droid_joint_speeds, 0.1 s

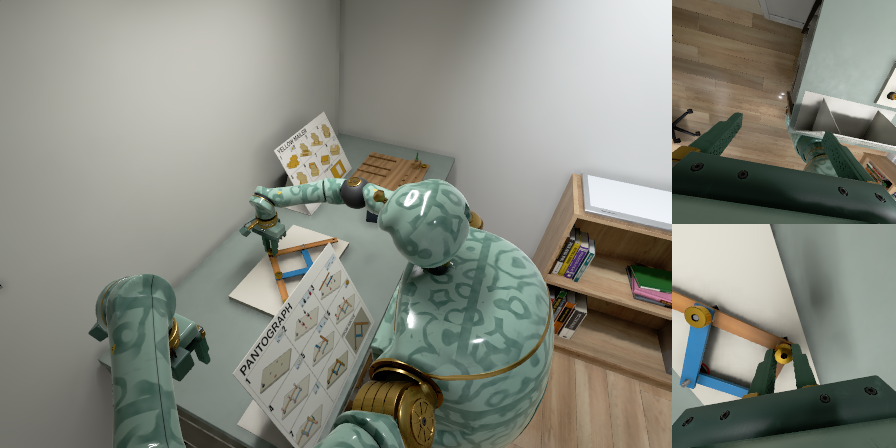R joints 97 21 -104 44 -109 93 -88, 655 -243 64, 0 0 -100, 99 -12 0, 22. L joints 152 64 -117 108 163 -129 89, 417 343 345, 0 0 -100, 0 -100 0, 110. Torso joints 277. Base. Camera 56 510 937, 33 -70 -63, -90 -43 1

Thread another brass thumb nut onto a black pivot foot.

[-0.03, 0.07, 0.11, 0.13, -0.13, 0.00, 2.09, 1.00, 0.00, 0.00, 0.00, 0.00, 0.00, 0.00, 0.00, 0.00, 0.000, 0.000, 0.000, 0.00]
